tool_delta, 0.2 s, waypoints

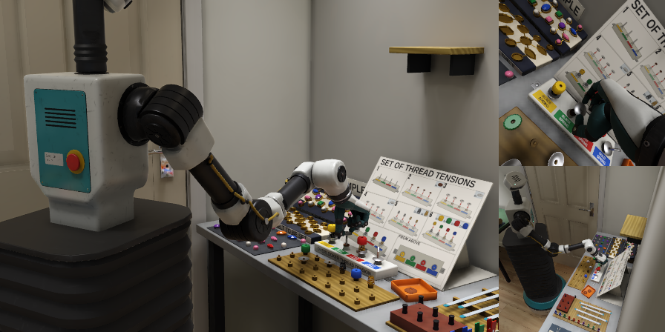R 269 547 1664, 0 100 1, 71 -1 71, 14, tips 17 26 107, 17 66 108, 7 44 70, -10 41 62, -21 40 56. Base. Camera 617, 0 20 98, 100 1 0

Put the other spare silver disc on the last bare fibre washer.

R500500503500500499498t500501499i500498499m500500500r500499501l500499500 B500500500
